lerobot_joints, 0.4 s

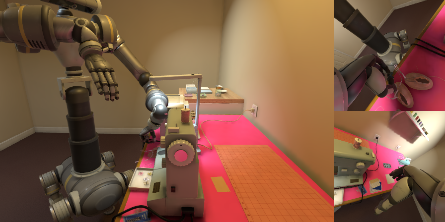R joints 84 32 -90 98 -130 74 -108, 594 -65 1142, 0 0 -100, 100 0 0, 81, tips 13 -10 103, 18 89 104, 3 90 105, -11 90 102, -24 88 86. L joints 27 32 -49 71 67 -92 -128, 386 217 806, 9 7 -99, 88 46 11, 6, tips 14 -25 90, 15 -51 91, 5 -37 57, -8 -34 51, -18 -34 46. Torso joints 381. Camera 1102 -279 1246, -72 63 -29, 66 75 -1
{"right_j1.pos": 84.3, "right_j2.pos": 32.1, "right_j3.pos": -89.9, "right_j4.pos": 98.1, "right_j5.pos": -129.9, "right_j6.pos": 74.1, "right_j7.pos": -108.2, "right_grip.pos": 100, "right_thumb_x.pos": 12.5, "right_thumb_y.pos": -10.4, "right_thumb_z.pos": 103.3, "right_index_x.pos": 17.8, "right_index_y.pos": 89.0, "right_index_z.pos": 104.3, "right_middle_x.pos": 3.3, "right_middle_y.pos": 89.6, "right_middle_z.pos": 105.3, "right_ring_x.pos": -10.6, "right_ring_y.pos": 89.9, "right_ring_z.pos": 102.2, "right_little_x.pos": -23.7, "right_little_y.pos": 87.8, "right_little_z.pos": 85.8, "left_j1.pos": 26.5, "left_j2.pos": 31.9, "left_j3.pos": -49.3, "left_j4.pos": 71.1, "left_j5.pos": 67.0, "left_j6.pos": -91.7, "left_j7.pos": -127.9, "left_grip.pos": 8, "left_thumb_x.pos": 14.3, "left_thumb_y.pos": -25.1, "left_thumb_z.pos": 90.3, "left_index_x.pos": 15.0, "left_index_y.pos": -51.0, "left_index_z.pos": 91.4, "left_middle_x.pos": 5.5, "left_middle_y.pos": -37.2, "left_middle_z.pos": 57.1, "left_ring_x.pos": -8.2, "left_ring_y.pos": -34.1, "left_ring_z.pos": 51.1, "left_little_x.pos": -18.0, "left_little_y.pos": -33.9, "left_little_z.pos": 46.1, "t1.pos": 380.6}

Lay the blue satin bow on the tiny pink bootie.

{"right_j1.pos": 84.3, "right_j2.pos": 32.1, "right_j3.pos": -89.9, "right_j4.pos": 98.1, "right_j5.pos": -129.9, "right_j6.pos": 74.1, "right_j7.pos": -108.3, "right_grip.pos": 100, "right_thumb_x.pos": 12.5, "right_thumb_y.pos": -10.3, "right_thumb_z.pos": 103.3, "right_index_x.pos": 17.8, "right_index_y.pos": 89.0, "right_index_z.pos": 104.3, "right_middle_x.pos": 3.3, "right_middle_y.pos": 89.6, "right_middle_z.pos": 105.3, "right_ring_x.pos": -10.6, "right_ring_y.pos": 89.9, "right_ring_z.pos": 102.2, "right_little_x.pos": -23.7, "right_little_y.pos": 87.8, "right_little_z.pos": 85.8, "left_j1.pos": 29.7, "left_j2.pos": 31.5, "left_j3.pos": -54.2, "left_j4.pos": 66.6, "left_j5.pos": 64.6, "left_j6.pos": -95.2, "left_j7.pos": -140.2, "left_grip.pos": 3, "left_thumb_x.pos": 14.4, "left_thumb_y.pos": -27.4, "left_thumb_z.pos": 89.4, "left_index_x.pos": 14.9, "left_index_y.pos": -48.4, "left_index_z.pos": 90.3, "left_middle_x.pos": 5.5, "left_middle_y.pos": -37.3, "left_middle_z.pos": 57.2, "left_ring_x.pos": -8.2, "left_ring_y.pos": -34.1, "left_ring_z.pos": 51.0, "left_little_x.pos": -17.8, "left_little_y.pos": -34.0, "left_little_z.pos": 46.1, "t1.pos": 380.6}
